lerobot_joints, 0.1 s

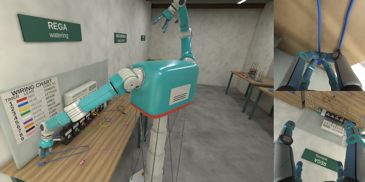R joints 132 64 -41 90 114 -116 -26, 288 -182 876, 57 28 -77, -26 95 15, 126, tips 0 -73 123, 72 0 123, 0 72 123, -72 0 123. L joints 18 59 -39 41 69 -48 17, 331 720 33, 5 23 -97, -81 -56 -18, 6, tips 0 7 120, 8 0 121, 0 -13 124, -13 0 124. Torso joints 666. Base. Camera -561 677 777, 73 -58 -36, -60 -80 5
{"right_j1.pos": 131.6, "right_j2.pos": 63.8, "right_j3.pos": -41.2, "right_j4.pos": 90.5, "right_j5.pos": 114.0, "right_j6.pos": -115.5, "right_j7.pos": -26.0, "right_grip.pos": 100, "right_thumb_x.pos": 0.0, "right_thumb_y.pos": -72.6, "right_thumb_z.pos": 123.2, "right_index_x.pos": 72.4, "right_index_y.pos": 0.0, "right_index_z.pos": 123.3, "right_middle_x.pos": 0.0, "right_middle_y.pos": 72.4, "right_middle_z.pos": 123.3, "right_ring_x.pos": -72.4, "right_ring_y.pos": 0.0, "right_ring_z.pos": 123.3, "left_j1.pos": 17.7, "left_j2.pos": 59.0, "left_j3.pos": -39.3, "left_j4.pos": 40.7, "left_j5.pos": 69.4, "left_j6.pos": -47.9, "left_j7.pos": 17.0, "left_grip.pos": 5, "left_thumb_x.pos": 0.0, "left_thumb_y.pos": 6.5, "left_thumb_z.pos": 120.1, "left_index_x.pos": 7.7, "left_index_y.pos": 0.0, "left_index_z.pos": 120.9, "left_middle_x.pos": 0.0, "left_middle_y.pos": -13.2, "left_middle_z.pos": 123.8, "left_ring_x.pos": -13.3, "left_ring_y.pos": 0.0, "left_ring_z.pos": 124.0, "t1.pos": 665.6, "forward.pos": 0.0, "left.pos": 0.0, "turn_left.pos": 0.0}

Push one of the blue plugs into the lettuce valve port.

{"right_j1.pos": 131.6, "right_j2.pos": 63.7, "right_j3.pos": -41.2, "right_j4.pos": 90.5, "right_j5.pos": 114.0, "right_j6.pos": -115.5, "right_j7.pos": -26.1, "right_grip.pos": 100, "right_thumb_x.pos": 0.0, "right_thumb_y.pos": -72.5, "right_thumb_z.pos": 123.2, "right_index_x.pos": 72.3, "right_index_y.pos": 0.0, "right_index_z.pos": 123.3, "right_middle_x.pos": 0.0, "right_middle_y.pos": 72.3, "right_middle_z.pos": 123.3, "right_ring_x.pos": -72.3, "right_ring_y.pos": 0.0, "right_ring_z.pos": 123.3, "left_j1.pos": 11.6, "left_j2.pos": 66.2, "left_j3.pos": -39.2, "left_j4.pos": 59.3, "left_j5.pos": 66.2, "left_j6.pos": -50.7, "left_j7.pos": 29.2, "left_grip.pos": 0, "left_thumb_x.pos": 0.0, "left_thumb_y.pos": -7.0, "left_thumb_z.pos": 111.1, "left_index_x.pos": -15.3, "left_index_y.pos": 0.0, "left_index_z.pos": 104.0, "left_middle_x.pos": 0.0, "left_middle_y.pos": 16.8, "left_middle_z.pos": 102.3, "left_ring_x.pos": 16.7, "left_ring_y.pos": 0.0, "left_ring_z.pos": 102.5, "t1.pos": 665.7, "forward.pos": 0.0, "left.pos": 0.0, "turn_left.pos": 0.0}
